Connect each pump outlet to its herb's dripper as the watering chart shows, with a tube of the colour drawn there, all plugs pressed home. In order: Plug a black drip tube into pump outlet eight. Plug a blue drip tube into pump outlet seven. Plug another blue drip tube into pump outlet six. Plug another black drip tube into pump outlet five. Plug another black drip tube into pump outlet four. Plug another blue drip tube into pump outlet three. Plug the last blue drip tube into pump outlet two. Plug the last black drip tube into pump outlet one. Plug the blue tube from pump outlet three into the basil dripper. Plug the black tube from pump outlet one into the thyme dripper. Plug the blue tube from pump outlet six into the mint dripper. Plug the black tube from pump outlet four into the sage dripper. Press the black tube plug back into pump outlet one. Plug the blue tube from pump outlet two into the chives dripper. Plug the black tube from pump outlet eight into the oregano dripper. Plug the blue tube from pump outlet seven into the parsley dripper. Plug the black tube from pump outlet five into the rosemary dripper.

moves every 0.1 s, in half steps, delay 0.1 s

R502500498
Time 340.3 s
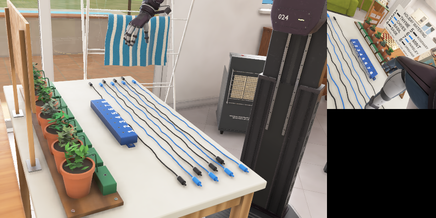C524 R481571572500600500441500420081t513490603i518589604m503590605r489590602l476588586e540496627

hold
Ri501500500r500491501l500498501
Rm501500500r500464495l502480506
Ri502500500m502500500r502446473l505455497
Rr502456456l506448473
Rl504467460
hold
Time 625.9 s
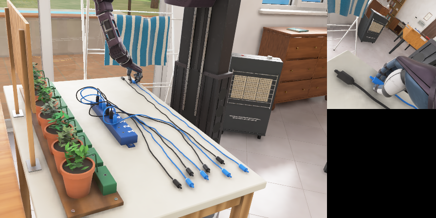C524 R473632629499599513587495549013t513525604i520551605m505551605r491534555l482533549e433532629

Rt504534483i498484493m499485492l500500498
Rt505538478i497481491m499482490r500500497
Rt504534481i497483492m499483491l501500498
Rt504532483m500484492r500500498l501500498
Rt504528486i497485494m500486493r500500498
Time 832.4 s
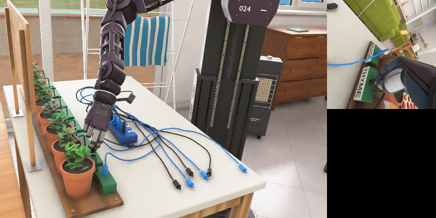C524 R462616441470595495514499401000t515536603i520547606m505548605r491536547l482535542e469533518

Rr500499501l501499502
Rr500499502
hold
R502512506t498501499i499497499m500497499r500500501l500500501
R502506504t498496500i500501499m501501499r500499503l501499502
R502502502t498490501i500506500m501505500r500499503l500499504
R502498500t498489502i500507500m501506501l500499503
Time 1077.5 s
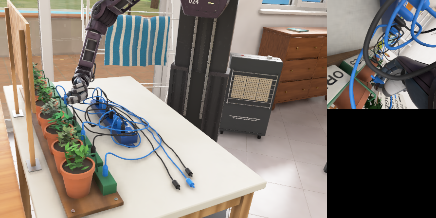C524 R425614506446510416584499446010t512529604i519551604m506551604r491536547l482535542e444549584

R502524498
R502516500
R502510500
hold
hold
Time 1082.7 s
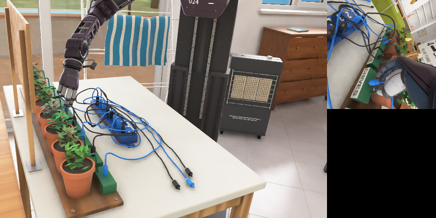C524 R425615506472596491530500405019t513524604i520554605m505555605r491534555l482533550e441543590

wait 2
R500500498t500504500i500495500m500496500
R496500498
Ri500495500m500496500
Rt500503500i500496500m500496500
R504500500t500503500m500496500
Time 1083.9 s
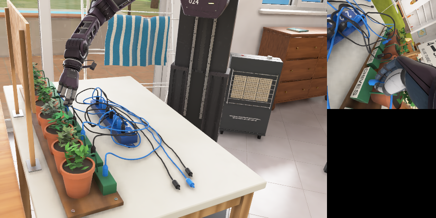C524 R425615506472595490530499405005t512530604i520547605m505548604r491534555l482533549e441543590

R502514502t501505498m500497499r500500498e500500496
R502516502t502507498e498500494
R502516502t502509498i500497499m500496498l501501499
R504514500t503510497m500495498r500500499
R504514498t503511497i499496499
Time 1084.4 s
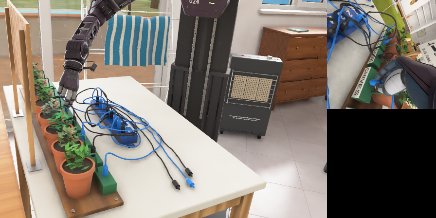C524 R425616506471595490530499405005t511530604i520545605m505548604r491534552l482534547e441543589

R502514496t503512496m500494497
Rt504513496i499495498m500493497
R500512502t504514496m500492497
Rt505515495i499494498m500491496r500501499l500500499
hold
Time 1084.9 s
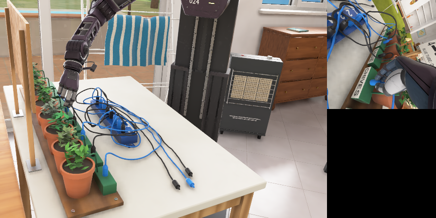C524 R425616506471595490530499405004t511531603i520545605m505549605r491534552l482534547e441544589

Rt505516494i498493497m499489495r500500499
Rt505517493i498492497r500500499l500500499
Rt505519492i498492496m499488494r500500498
R502512500
R504512500t505520491i498491496m500487493r500501498l500501499
R506512500t506521491
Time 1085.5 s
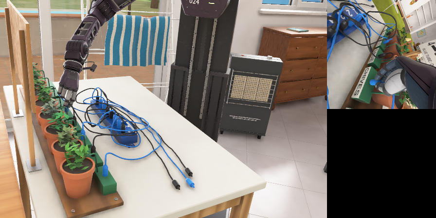C524 R425616506471595490530499405003t511532603i520545605m504549605r492535550l482534545e441543589

R508514500
R508514500t506522490i497491496m500484492r500501499l500500499
R506514498t506521490
R502514498t506519491r500500499l500500499
Rt502515493m504491495r500500499
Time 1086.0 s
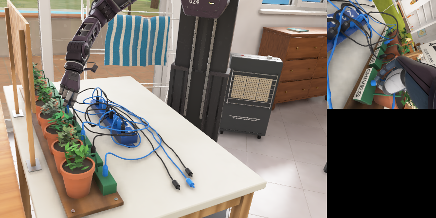C524 R426617506472595490530499405000t513536602i520542604m500547604r492536548l481535544e442544589

R500510498t501509496i498496498m505494497
Rt500503499i499498499m505496498r500500501
Rt500498501i499500500m503496498r500499502l501499502
hold
Rt501502499m501492497r500499502l501499502
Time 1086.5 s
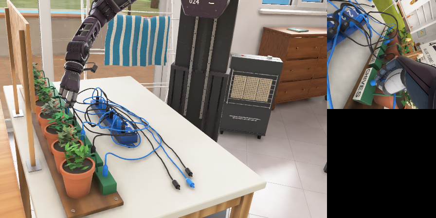C524 R426617506472595490530499405000t513535602i520542604m504552606r492535549l482534545e442544589

Rt501504498
Rt502506498l500500501
R500508500t502507498i499500500m501491497r500500501
R500508502t502508497m500490496
R500508504t502509497
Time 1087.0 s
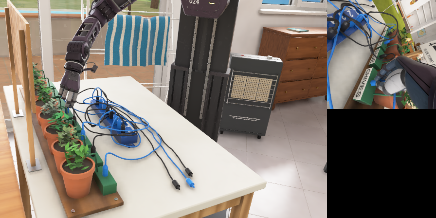C524 R426617506472595490530499405000t513535602i520542604m505552606r492535551l482534546e442544589

R500508504
Rt503509497i499499500
hold
hold
R500504500t501504498m501495498
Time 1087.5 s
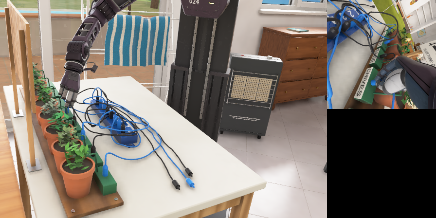C524 R426617507472595490530499405000t513536602i519542604m504552606r492535551l482534546e442544589

R500502500t499500500i500500499m500499500
R502498498t500498500i500502500m500502500
R504496498t500496500i500505500m500504500
R516488502t500495500i500505500m500504499
R532478508500502500500m500503500
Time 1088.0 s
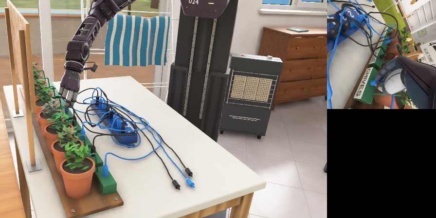C524 R427616507472596491530500405007t513532602i519547604m504556606r492535551l482534546e442544590

R550462518498506502500t500496501i501506501m501500500r500500502l500500501e536516548
R556448526496514504500t500496502i500506501e565538565
R550438536492524506500t500495501i500505501l500500502e597554571
R538436544490532506500t500496501r500500502e619560565
R532450556494536502500i500502501m501499500e630554555
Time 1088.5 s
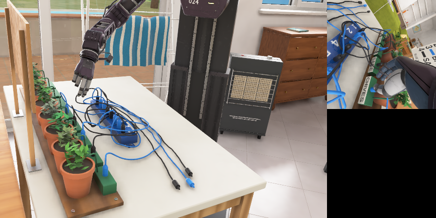C524 R437605513469594490519496402016t512526604i520553605m505556606r492535553l482534548e454551602

R531468568500536496500l500500501e628544543
R533486574506532490500i500501500r500499501e618530535
R533496572508524486500e602518525
R528502560508514488500r500499501l501499501e582510517
R522504544506508492500e562506510
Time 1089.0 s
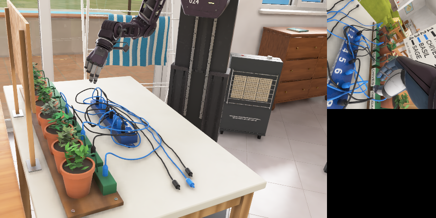C524 R446599532474597500492498400018t512524604i520555605m506555606r492534555l482533549e488560614

R514504522e534504504
hold
hold
R500500498
hold
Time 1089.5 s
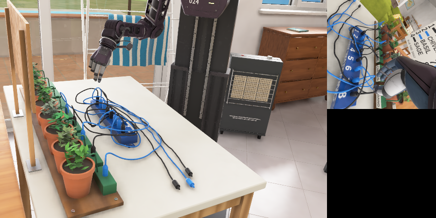C524 R447600535475597502491500400018t512524604i520555605m506555606r492534555l482533550e492561614

B501503505
B503513518
B505527535
B507538550
B508543558
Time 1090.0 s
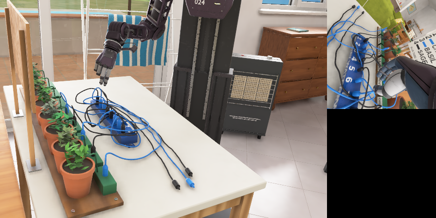C524 R457600525476597500498499400018t512524604i520555605m506555606r492534555l482533550e495561609

B508542557
B507537550
B505526535
B502512517
hold
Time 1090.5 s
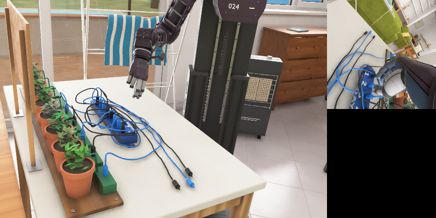C524 R487599502475597496516500401018t512524604i520555605m506555606r492534555l482533550e509561590

hold
hold
hold
hold
R506500494492502500500
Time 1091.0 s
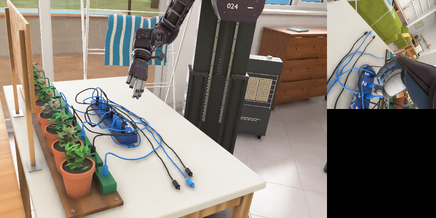C524 R485600502476597496516500401018t512524604i520555605m506555606r492534555l482533550e509561590

R504502490484504498500
R508504486474506494500
R512504482468506494500
R514506480464508492500e526494518
R514506478462508490500e512490518
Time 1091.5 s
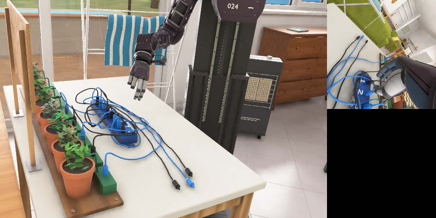C524 R487600498479595475511477403018t512524604i520555605m506555606r492534555l482533550e516560593

R512506480460508488500
R512504482460508488500
R512504482460508486500
R514504482462508484500
R514504484466508482500e388456493
